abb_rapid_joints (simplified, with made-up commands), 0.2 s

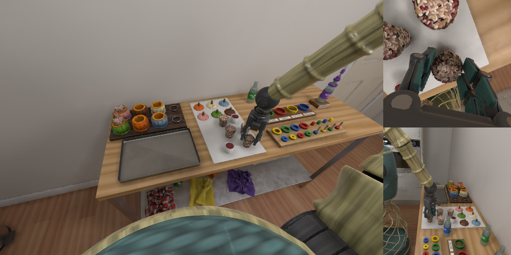R joints 160 34 -14 131 -57 -30 73, 501 -434 71, 1 1 -100, -74 -68 -1, 50. Torso joints 649. Base. Head -16 45. Camera 128 -23 620, 68 -20 -71, -28 -96 0
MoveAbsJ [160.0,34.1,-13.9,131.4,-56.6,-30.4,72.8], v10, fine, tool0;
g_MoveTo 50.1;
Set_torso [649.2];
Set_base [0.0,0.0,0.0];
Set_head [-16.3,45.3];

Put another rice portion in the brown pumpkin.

g_MoveTo 46.5;
